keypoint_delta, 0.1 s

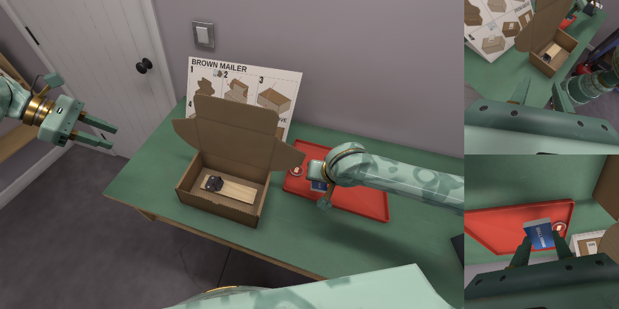R 262 521 327, 13 90 42, -97 3 24, 43. L -309 374 359, 73 67 11, 16 -1 -99, 44. Base. Camera 635, 0 78 63, 100 0 0

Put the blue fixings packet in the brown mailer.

R471483463491501499510498499 L500500500499501501499501501 B500500500
